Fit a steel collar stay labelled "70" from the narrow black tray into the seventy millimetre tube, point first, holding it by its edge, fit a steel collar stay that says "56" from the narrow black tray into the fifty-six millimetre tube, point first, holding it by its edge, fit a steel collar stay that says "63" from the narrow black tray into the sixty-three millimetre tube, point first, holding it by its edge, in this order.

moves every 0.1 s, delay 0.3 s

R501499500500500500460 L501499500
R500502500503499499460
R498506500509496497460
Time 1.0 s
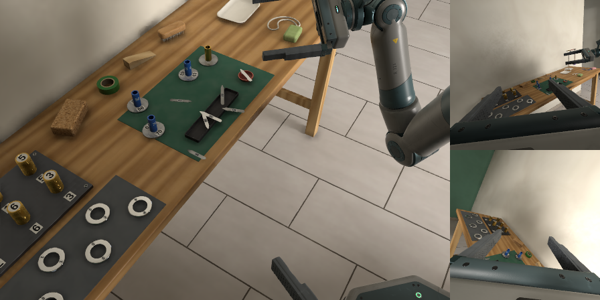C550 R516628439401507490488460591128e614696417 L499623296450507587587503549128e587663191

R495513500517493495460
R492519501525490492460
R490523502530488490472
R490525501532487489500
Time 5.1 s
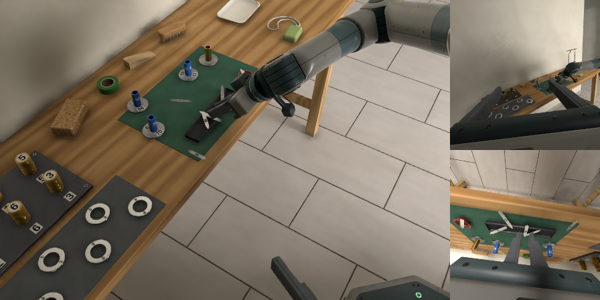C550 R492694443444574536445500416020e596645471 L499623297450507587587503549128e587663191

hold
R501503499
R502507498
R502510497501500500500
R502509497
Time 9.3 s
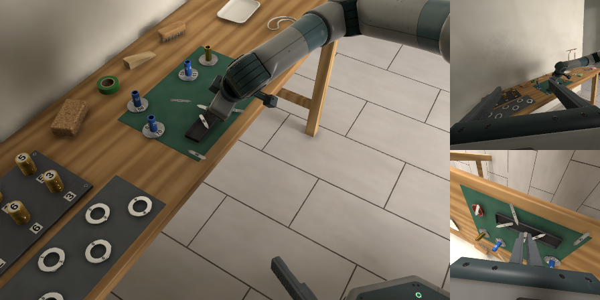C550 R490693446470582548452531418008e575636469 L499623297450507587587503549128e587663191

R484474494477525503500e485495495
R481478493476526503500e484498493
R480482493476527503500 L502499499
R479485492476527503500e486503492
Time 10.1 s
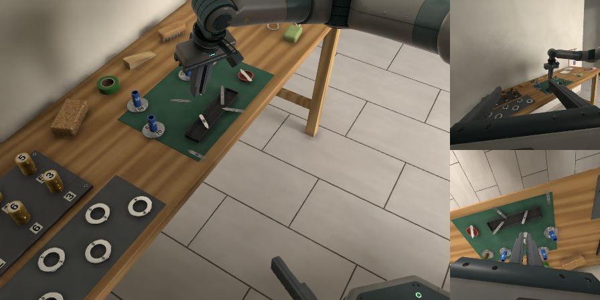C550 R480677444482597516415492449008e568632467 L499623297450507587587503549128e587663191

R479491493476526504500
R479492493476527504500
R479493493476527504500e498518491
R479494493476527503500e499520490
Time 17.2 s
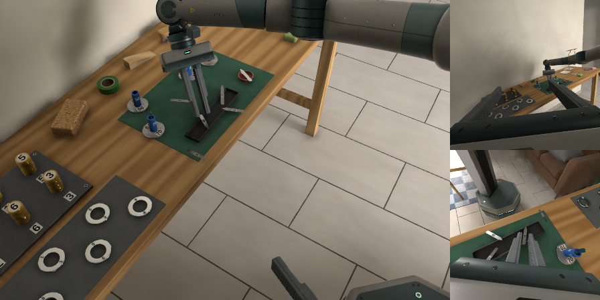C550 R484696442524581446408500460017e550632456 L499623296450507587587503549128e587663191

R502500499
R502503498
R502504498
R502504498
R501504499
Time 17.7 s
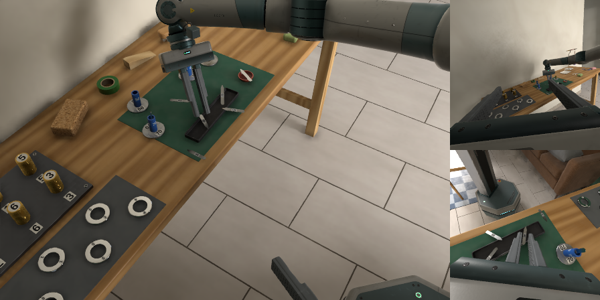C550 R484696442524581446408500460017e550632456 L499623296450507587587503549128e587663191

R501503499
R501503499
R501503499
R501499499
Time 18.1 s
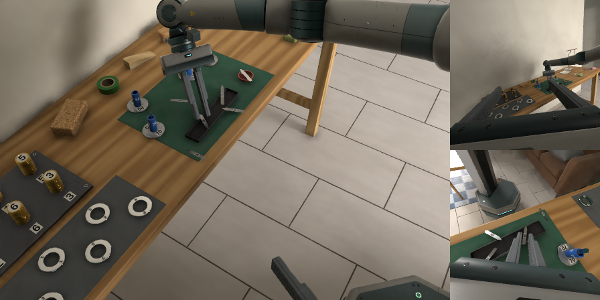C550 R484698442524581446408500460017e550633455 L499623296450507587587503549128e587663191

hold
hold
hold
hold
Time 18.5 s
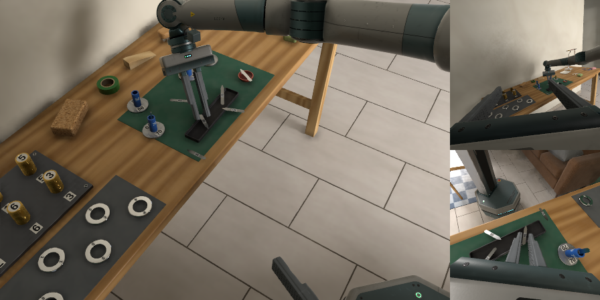C550 R484698442523581446408500460017e549633455 L499623296450507587587503549128e587663191

hold
hold
R502500499500500500497
hold
R502500499500500500497
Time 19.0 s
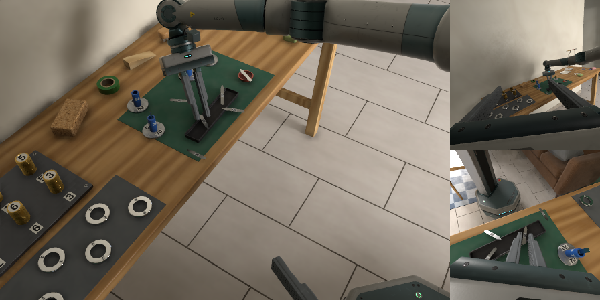C550 R484698442524581446408500460017e549633455 L499623296450507587587503549128e587663191

hold
R502500499501500500497
hold
hold
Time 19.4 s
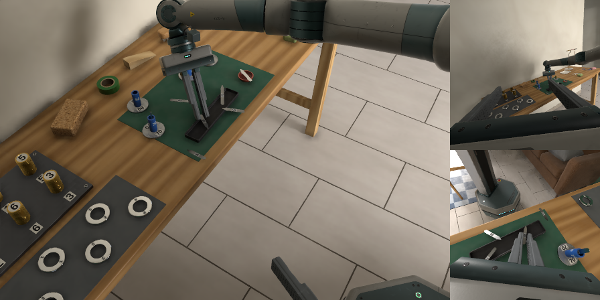C550 R484698442524581446408500460011e549633455 L499623296450507587587503549128e587663191

R501500499500500500500
hold
R501500499500500500496
hold
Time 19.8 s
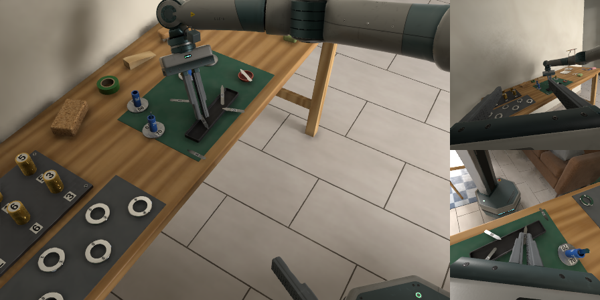C550 R484698442524581446408500460008e550633455 L499623296450507587587503549128e587663191

hold
R502500499500500500505
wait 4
R502491499501499501500
R501482499503498503500
R497468501506495508500
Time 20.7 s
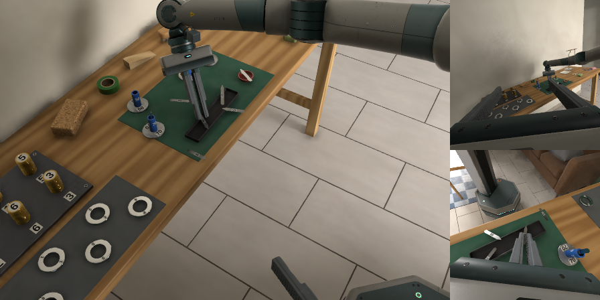C550 R484698442524581446408500460008e549633455 L499623296450507587587503549128e587663191

R493459502508493512500
R485459505512489518500
R478465507515487521500
R472474510517485524500
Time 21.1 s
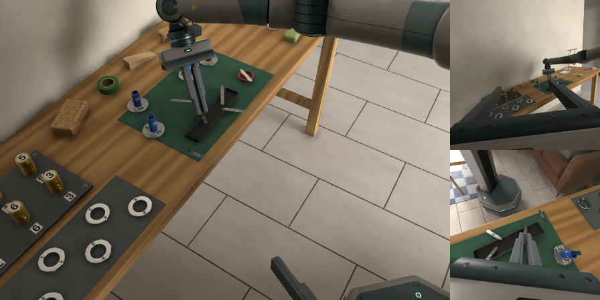C550 R483692442521584451410497457008e552631458 L499623297451507587587503549128e587663191

R470481511517485525500
R469486512517485525500
R469488512518485526500
R468490511518485526500
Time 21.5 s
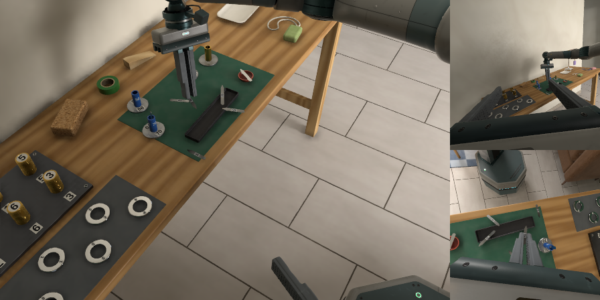C550 R475681445505595470420485441008e556624463 L499623296450507587587503549128e587663191

R468491511518485526500
R468492511518484525500
R468493511518484526500
R469494511518484526500
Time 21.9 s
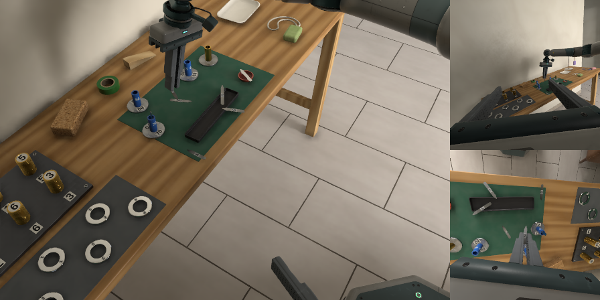C550 R464677449479597490438479424008e561620467 L499623297451507587587503549128e587663191

R469494511518485526500
R469496511519485526500
R471498511518485525500
R476502508516486523500
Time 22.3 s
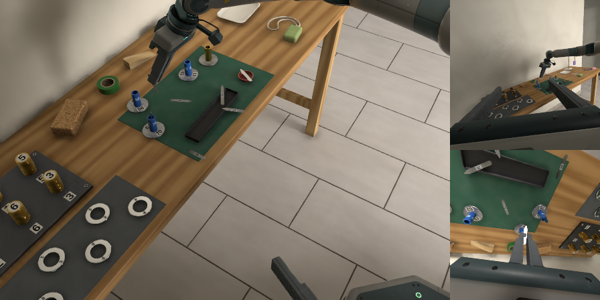C550 R452675454452588504461482410008e567619471 L499623296450507587587503549128e587663191

R482505506513489519500
R489509504509492514500
R495510502507495509500
R499509501504497506500
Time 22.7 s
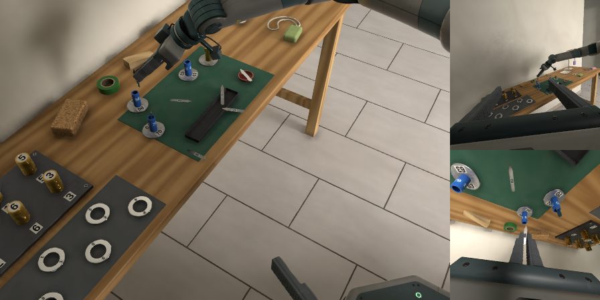C550 R442676457428569510481494402008e572619473 L499623296450507587587503549128e587663191

R501505500
R502502500
hold
hold
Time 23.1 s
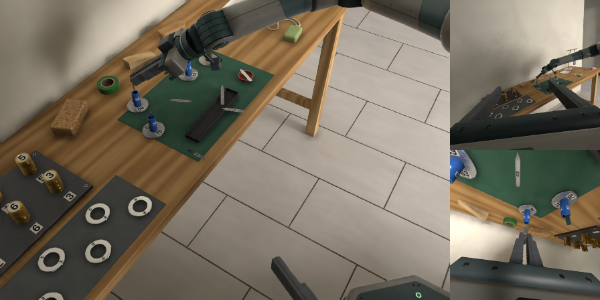C550 R440679458421560510488500401008e574621474 L499623296450507587587503549128e587663191

R501499499
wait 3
R501499500501500499500
R501501500501500498500
R501503500501500497500
R502506499
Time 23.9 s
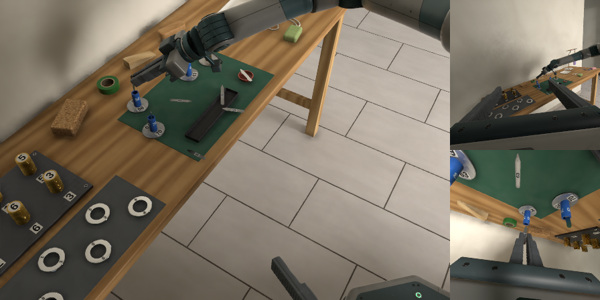C550 R440680458420559510488500401008e574622474 L499623296450507587587503549128e587663191

R502509499
R502512499
R502513500
R502513500
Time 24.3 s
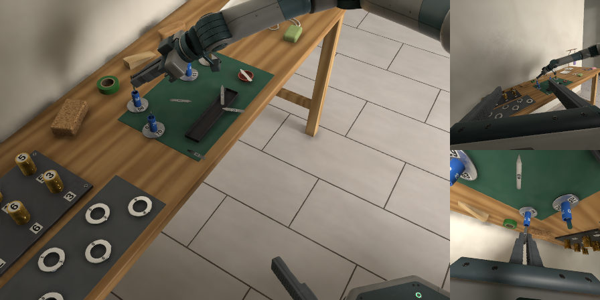C550 R440681459422561510488501401008e574622473 L499623296450507587587503549128e587663191

R502511500
R502509499
R501507499
R501505499
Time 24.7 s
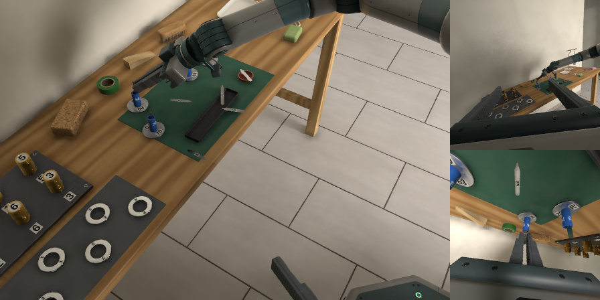C550 R440686459422562510488501401008e573624472 L499623296450507587587503549128e587663191

hold
hold
hold
hold
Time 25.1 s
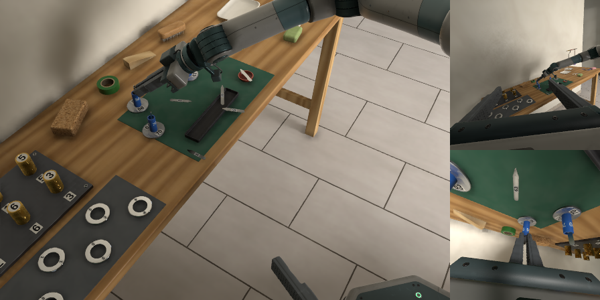C550 R440689459422562511488501401008e573626472 L499623296450507587587503549128e587663191

R501498499500500500512
hold
hold
hold
hold
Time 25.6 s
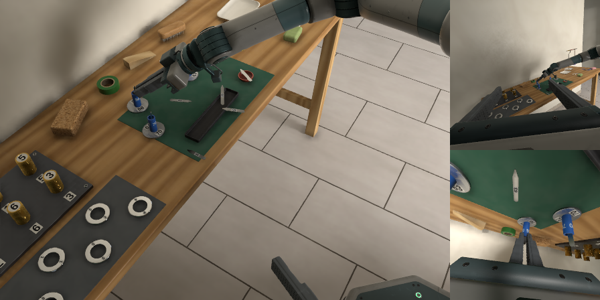C550 R440690459422562511488501401013e573626472 L499623296450507587587503549128e587663191

hold
R508489499
R517479498
R532468497500499499500
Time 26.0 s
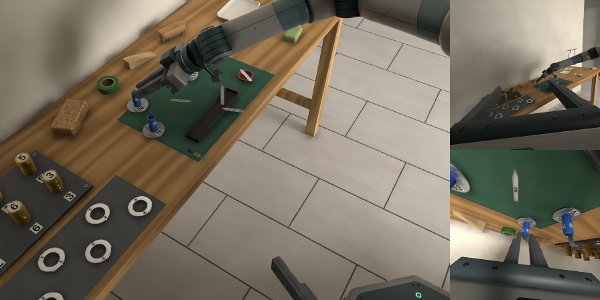C550 R440690459422562510488501401020e573626472 L499623296450507587587503549128e587663191

R545464495500497498500
R556467494500496497500
R563474493500495496500
R567483493499495495500
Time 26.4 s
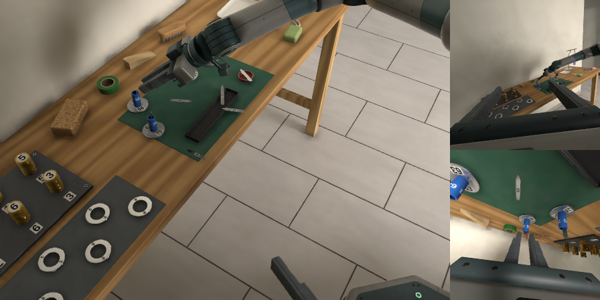C550 R447683458422562510488501401020e577620475 L499623297451507587587503549128e587663191

R568490493499494495500
R568498494499495495500
R567504495499495495500e529457500
R558509496499496496500e532480503
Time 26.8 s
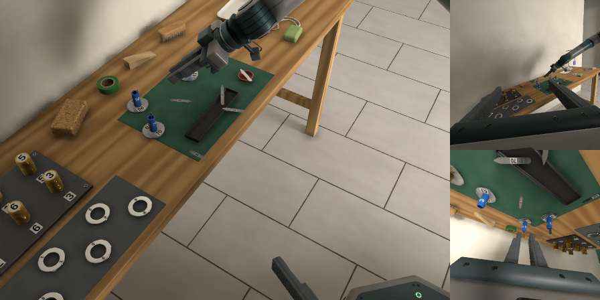C550 R468674456424565506493502400020e587594481 L499623296450507587587503549128e587663191

R548511497499497497500e532498505
R540512497499497497500e529509505
R535512497e531514506
R532516496500498498500e529518506
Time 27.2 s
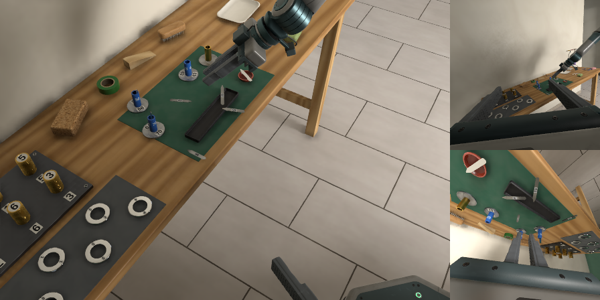C550 R489676454427568502499501400020e597576481 L499623296451507587587503549128e587663191

R530520496500498498500e526524505
R528522497500498498500e524525504
R524524497500498498500e520527503
R516527497e514530503
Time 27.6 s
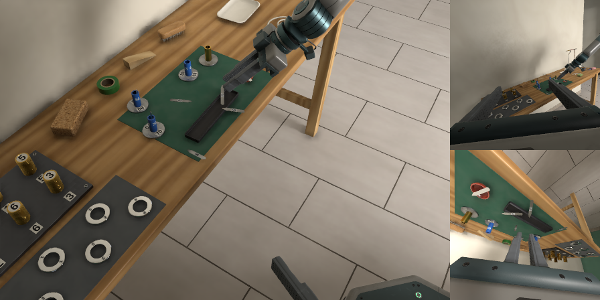C550 R501681453429570499501501400020e608580483 L499623297451507587587503549128e587663191

R508530497500499499500e507534502 Le499500501
R502527498e502531501 Le499500501
R500521499500499499500e500524500
R500513499e498516499
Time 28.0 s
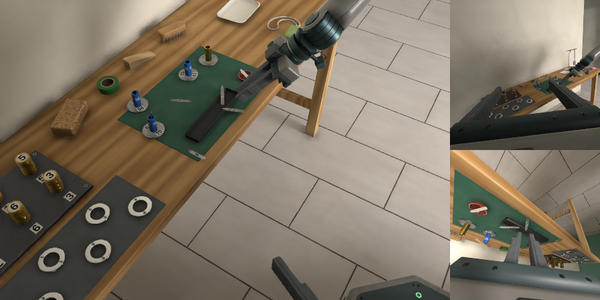C550 R508690452430572498503501400020e616590484 L499623296451507587587503549128e587663191

R500507499
R500503499
hold
hold
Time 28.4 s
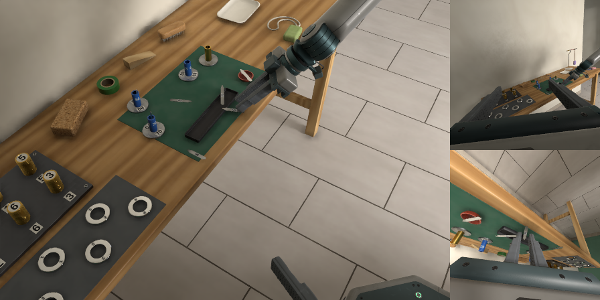C550 R508697452431572497504500400020e617599484 L499623297450507587587503549128e587663191

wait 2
R501501499
R501503499
R501504499
R501504499
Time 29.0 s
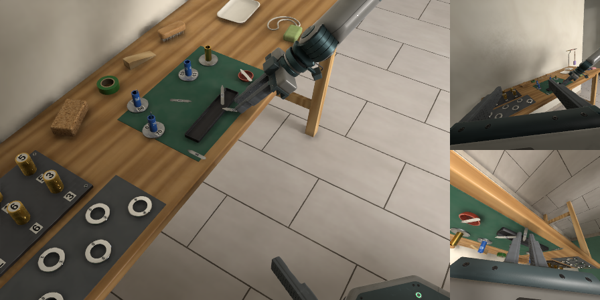C550 R507698452431572497504500400020e616600484 L499623296450507587587503549128e587663191

R501503499
R501503499
R501503500499500500500
R501503500
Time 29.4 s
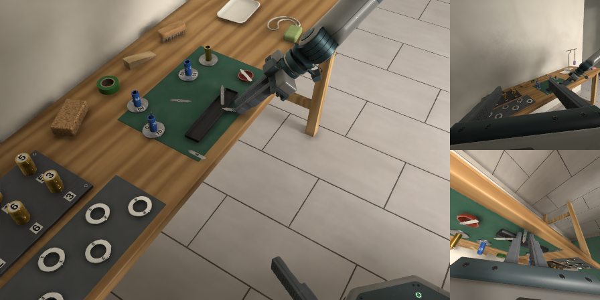C550 R507700452431572497504500400020e616601484 L499623296450507587587503549128e587663191

R501504500
R501499500
hold
hold
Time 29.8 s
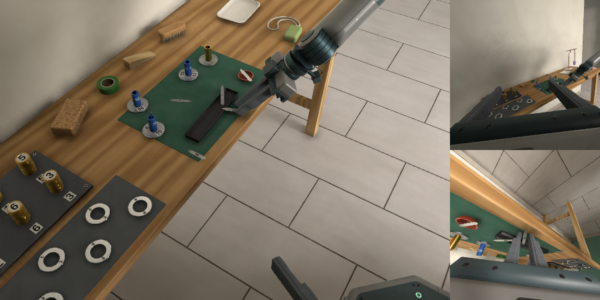C550 R507701452431572497504500400020e617603484 L499623296450507587587503549128e587663191

hold
R501499499
hold
hold
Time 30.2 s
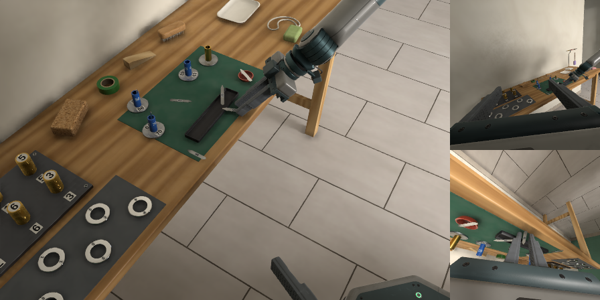C550 R507701452431572496504499400020e617603484 L499623297450507587587503549128e587663191

hold
R501500499500500500497
R501500499500500500496
R501500499
R501500499500500500497
hold
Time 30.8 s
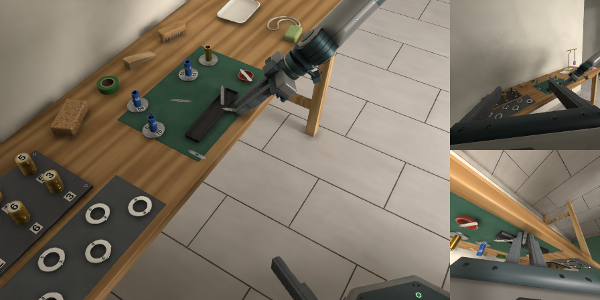C550 R507701452431572497504500400016e617603484 L499623297450507587587503549128e587663191

R501500498500500500497
hold
R501500498500500500497
hold
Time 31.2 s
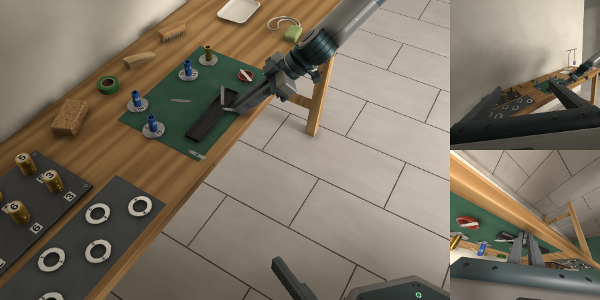C550 R507701452431572497504500400011e617603484 L499623296450507587587503549128e587663191

hold
hold
R500501499499499500497
hold
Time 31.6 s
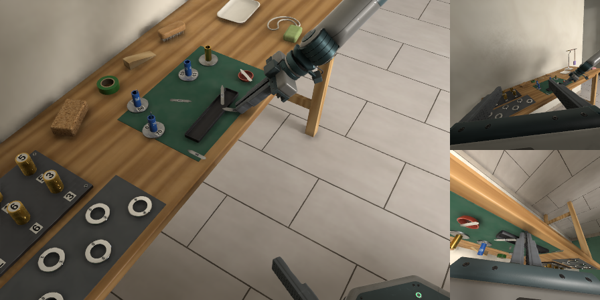C550 R508700452431572498504500400005e617603484 L499623296450507587587503549128e587663191

R499505501500500499500
hold
hold
R499505503
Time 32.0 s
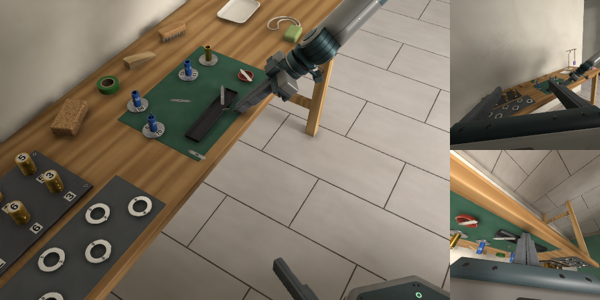C550 R508699451430571496505499400000e618603484 L499623296450507587587503550128e587663191

hold
hold
hold
R499499502501502499500
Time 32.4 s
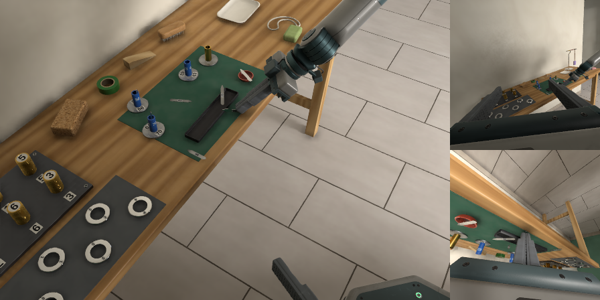C550 R508700451431572496505499400000e617603484 L499623296450507587587503549128e587663191

R498494501503505497500
R493491500506512494500
R488489498508519491500
R484490497511526489500
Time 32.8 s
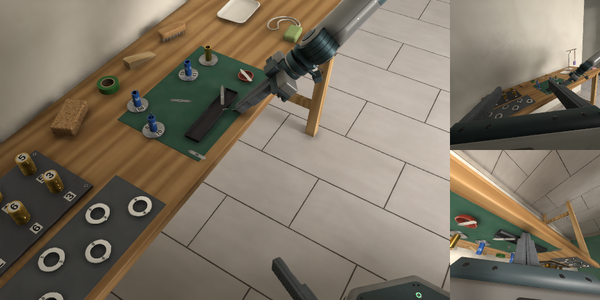C550 R508700451431572497504499400000e617603484 L499623296450507587587503549128e587663192

R482493497513530487500
R481495496514531487500
R483497497513529487500e404498471
R488498497510523490500e424500472
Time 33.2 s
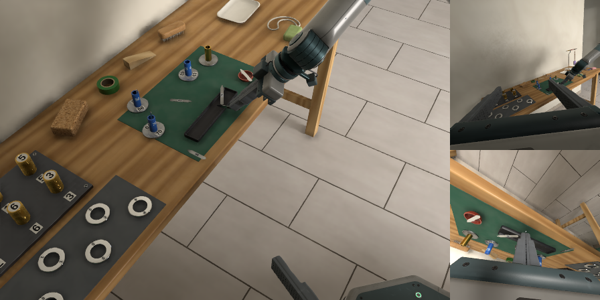C550 R503697451441579519481510402000e605602484 L499623297450507587587503549128e587663192

R493499497507517493500e449502479
R497498498504510496500
hold
hold
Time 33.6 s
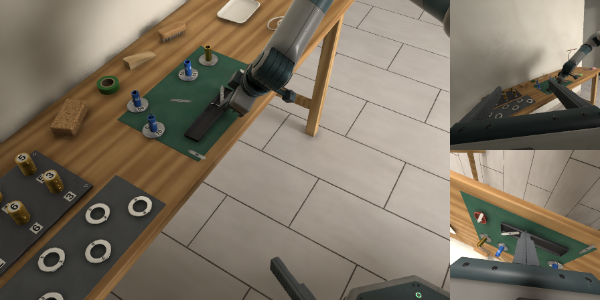C550 R497697450463581545455527415000e574601476 L498623296450507587587503549128e587663191

hold
hold
hold
R499500500
R498501501
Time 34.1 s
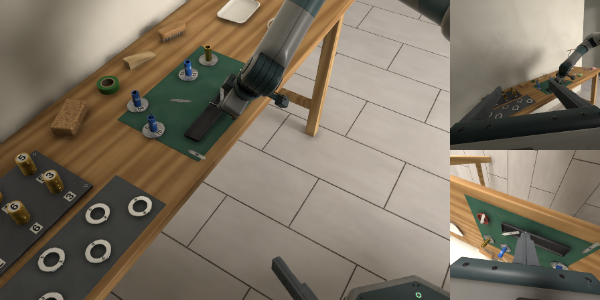C550 R496697450468581549450530419000e567601473 L499623296450507587587503550128e587663191

hold
R500500500500500500520
hold
hold
hold
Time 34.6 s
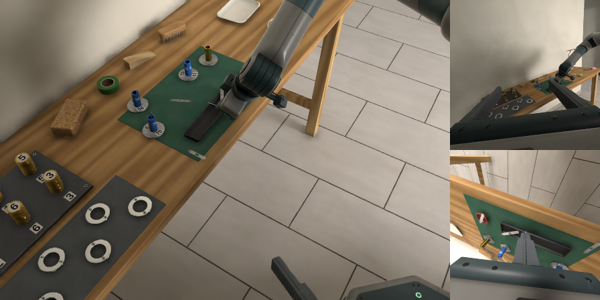C550 R496697451468581549450530419000e567601473 L499623296450507587587503549128e587663191

hold
R501498499496499505500
R501498499492499510500
R502497499488498514500
